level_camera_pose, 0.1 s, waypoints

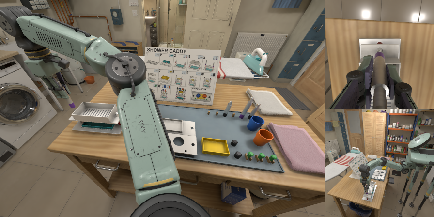R -411 306 432, 0 100 0, 10 0 99, 17. Base. Head 8 42. Camera 492, 0 68 74, 100 0 0
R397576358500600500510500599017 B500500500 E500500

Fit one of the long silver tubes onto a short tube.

R397581358500600500510500599008 E504498
